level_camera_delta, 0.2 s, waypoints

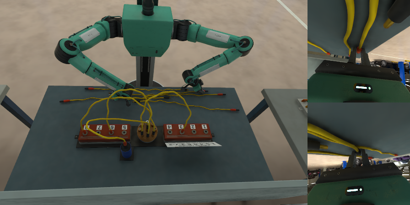R -229 929 716, -59 71 39, -56 -1 -83, 18. L 433 929 787, 70 71 4, -7 0 100, 15. Base. Camera 945, 6 81 58, 100 -7 0

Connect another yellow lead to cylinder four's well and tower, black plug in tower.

R500500499500500500482 L500502498499500501485 B500500500
